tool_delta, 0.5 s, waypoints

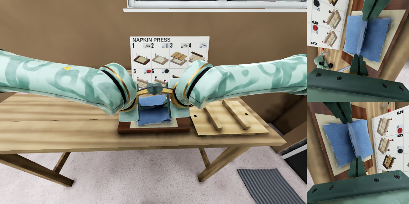R 52 268 291, -19 79 59, -7 -61 79, 2. L -60 268 279, 8 79 61, 7 60 -79, 2. Base. Head -3 41. Camera 361, 0 66 75, 100 0 0

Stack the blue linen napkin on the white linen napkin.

R497462505486501497498 L501539505514499500498 B500500500
